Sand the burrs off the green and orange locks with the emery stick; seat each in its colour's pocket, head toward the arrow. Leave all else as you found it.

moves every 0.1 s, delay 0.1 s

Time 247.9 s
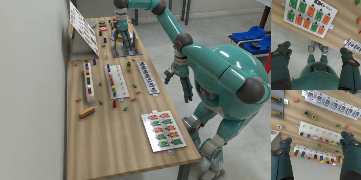C538 R482658559500600500554500416126t500425646i512574647m488574647e534624607 L546667464499600499446500584126t500575645i512426647m488426647e597631414

hold
B505499499
B517495495
B532491490
B544487486
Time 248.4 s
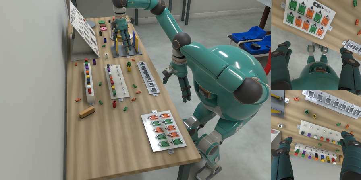C538 R479657559500600500553500415126t500425646i512574647m488574647e531624606 L542666464499600499447500585126t500575645i512426647m488426647e594631413

B551485484
B551485484
B545487486
B533491490
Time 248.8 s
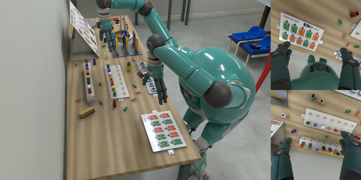C538 R457658559500600500549500413126t500425646i512574647m488574647e514624605 L516667461500600499451500587126t500575645i512426647m488426647e568631409

B517495495
hold
hold
hold
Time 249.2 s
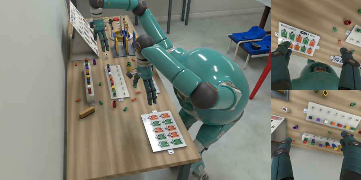C538 R451658560500600500548500412126t500425646i512574647m488574647e506624604 L509667461500600499452500588126t500575645i512426647m488426647e556631408

hold
hold
hold
hold
hold
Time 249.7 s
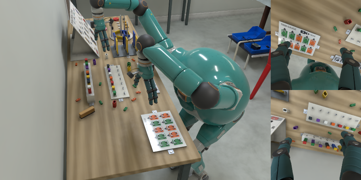C538 R452658560500600500548500412126t500425646i512574647m488574647e507624604 L509667461499600499452500588126t500575645i512426647m488426647e557631408

Re495506503
Re491510505
R501503501t500505500i500495500m500495500 L502500497
R506511505t500512500i500488500m500488500 L510502486
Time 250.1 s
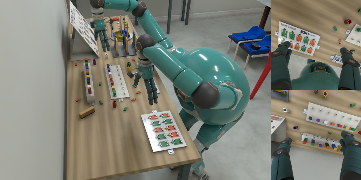C538 R452659560500600500548500412126t500426646i512573647m488573647e504627606 L509667461499600499452500588126t500575645i512426647m488426647e557631408

R512520509500501500500 L519504475
R514524510t500510499i500490499m500490499 L522505471
R513524509t500507500i500489500m500489500 L522505471
R512523509t500506500i500489500m500489500 L521505472
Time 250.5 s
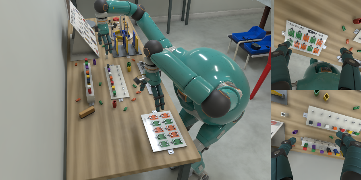C538 R456667564500600500547500412104t500439646i512560647m488560647e504635614 L517669451499600500452500588126t500575645i512426647m488426647e565633400

R510521506t500505500i500488500m500488500e486538516 L519504475e526506484
R508517503t500506500i500489500m500489500e497519510 L515503480
R507513503t500507500i500489500m500489500e511498508 L512502483
R507512504t500508500i500488500m500488500e518489507 L511502484
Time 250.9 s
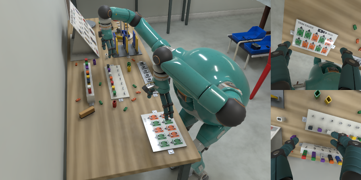C538 R461676567500600500547500412081t500446646i512545647m488545647e501647622 L525670440499600500452500588126t500575645i512426647m488426647e577637392

R507513504t500509500i500488500m500488500e518488506 L511502485
R506513503t500509500i500488500m500488500 L511503485
R506513502t500509500i500488500m500488500 L512503484
R506522494500501500500t500509500i500495500m500495500 L520505473
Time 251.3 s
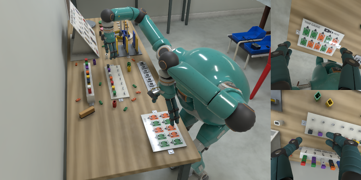C538 R463681568501600500547500412060t500455646i512533647m488533647e507644623 L529671434499600500452500588126t500575645i512426647m488426647e582639390

R505531484t500511500i500495500m500495500 L530506459
R502527472500501500500t500512500 L532507456
R497515464t500502500 L528506463
R493509461499501500500t500508498i500492498m500492498e438559476 L524505468
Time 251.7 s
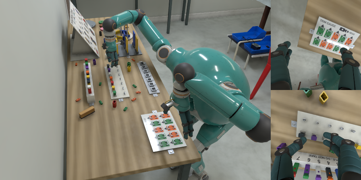C538 R465691560500600500546500411042t500468646i512527647m488527647e505645623 L541674418499600500452500588126t500575645i512426647m488426647e598645384

R491506456499502500500t500503499i500498499m500498499e439556462 L525505465
R491501447t500512497i500493498m500493498e446536447 L529506459
R492498445501501501500t500500501i500503501m500503501e458516446 L531507458e524508502
R493498452t500500501e473501455 L527506464e532511505
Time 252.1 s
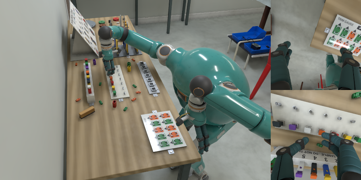C538 R460693537500600500544500410029t500475644i512522645m488522645e475668602 L553676401499600500452499588126t500575645i512426647m488426647e618652383

R493499460e483494464 L527507465e533509506
R494499462e487492467 L526506467e528508506
R493498453499501500500e488486461 L527505464500500500500e527507508
R492500441e489480452 L533508455e531504512
